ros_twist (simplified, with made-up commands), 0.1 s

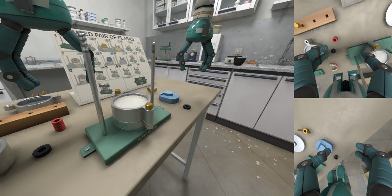R 435 -419 127, 1 0 -100, -51 -86 -1, 62, tips 0 -40 145, 12 39 146, -12 40 147. L 450 -1 126, 2 2 -100, -11 -99 -2, 83, tips 0 55 145, 12 -45 145, -12 -45 145. Base. Head -32 24. Camera 184 -48 174, 78 -48 -41, -52 -85 0

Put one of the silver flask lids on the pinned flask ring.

right_twist: {linear: {x: 0.000, y: 0.000, z: 0.000}, angular: {x: 0.00, y: 0.00, z: 0.00}}
right_gripper: {position: 0.063}
right_thumb: {thumb_x: 0.000, thumb_y: 0.000, thumb_z: 0.000}
right_index: {index_x: 0.000, index_y: 0.000, index_z: 0.000}
right_middle: {middle_x: 0.000, middle_y: 0.000, middle_z: 0.000}
left_twist: {linear: {x: 0.014, y: 0.209, z: -0.018}, angular: {x: -0.06, y: 0.00, z: -0.04}}
left_gripper: {position: 0.063}
left_thumb: {thumb_x: 0.000, thumb_y: -0.028, thumb_z: -0.004}
left_index: {index_x: 0.000, index_y: 0.046, index_z: -0.050}
left_middle: {middle_x: 0.000, middle_y: 0.041, middle_z: -0.046}
cmd_vel: {linear: {x: 0.000, y: 0.000}, angular: {z: 0.00}}
head: {pan: 0.00, tilt: 0.00}
